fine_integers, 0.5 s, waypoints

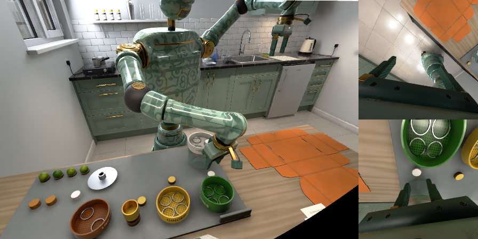R 520 -183 911, -27 5 -96, -17 -99 -1, 41. L 424 392 1232, 0 0 -100, 0 -100 0, 110. Base. Camera 781 -557 1366, -66 55 -51, 64 77 -2
52006,-18308,91078,-30685,2561,4293,4136,42430,39239,123176,-31385,-14,-28,11000,0,0,0

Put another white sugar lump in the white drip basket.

52095,-18259,87034,-30682,2752,4194,4136,42405,39247,123174,-31388,-14,-24,11000,5,9,1
